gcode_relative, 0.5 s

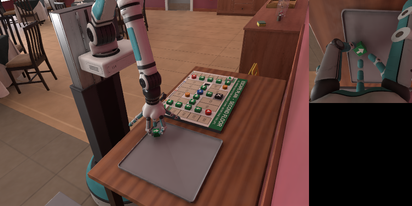R 448 -110 45, 0 0 -100, 70 -72 0, 45, tips 0 -30 147, 112 -37 130, 18 25 146, -18 25 147, -112 -37 129. Base. Camera 956 -676 689, -55 63 -55, 78 61 -9

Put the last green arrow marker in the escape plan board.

G91 G1 X0.6 Y0.3 Z-11.6 A0.0 B0.0 C0.0 S16.7
M100 (thumb) 0.0 8.4 0.0
M100 (middle) -5.5 -7.5 0.2
M100 (ring) 5.2 -7.8 -0.8
